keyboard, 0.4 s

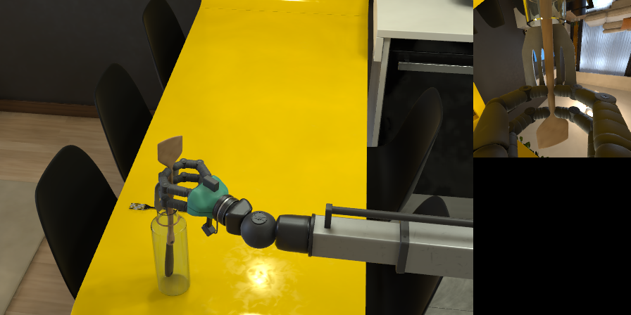R -157 952 1228, -77 -8 63, -63 -4 -77, 6, tips 18 -12 130, 18 10 130, -18 10 130, -18 -11 130. Camera 1292, -1 60 80, 100 1 0

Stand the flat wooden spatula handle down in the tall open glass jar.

> f9 x6
